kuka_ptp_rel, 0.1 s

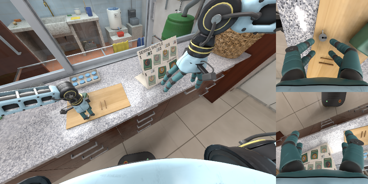R joints -13 130 37 125 -48 81 140, 351 -215 316, 0 0 -100, 0 100 0, 112, tips 19 -66 131, 19 66 131, -19 66 131, -19 -66 131. L joints 103 60 -126 113 -94 65 82, 418 261 52, 0 0 -100, 87 49 -1, 37, tips 18 27 131, 19 -27 131, -19 -27 131, -19 27 131. Torso joints 818. Base. Camera 127 -11 590, 60 -9 -79, -14 -99 0

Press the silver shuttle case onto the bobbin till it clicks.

L: PTP_REL {A1 -0.71, A2 -0.29, A3 -0.15, A4 -0.38, A5 -0.53, A6 -0.73, A7 0.56}
